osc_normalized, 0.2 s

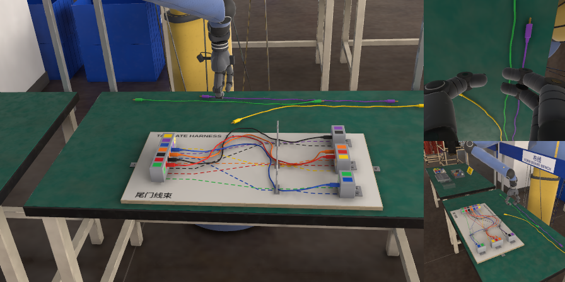R 359 -283 59, -2 2 -100, -60 80 3, 24, tips 0 -24 158, 15 23 160, -15 23 160. Base. Camera 1666 -1317 882, -68 51 -52, 62 78 -6

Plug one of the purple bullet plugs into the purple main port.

[-0.241, 0.026, -0.072, -0.011, -0.010, -0.011, 0.68, 0.000, 0.000, 0.000, 0.000, 0.000, 0.000, 0.000, 0.000, 0.000, 0.000, 0.000, 0.000]
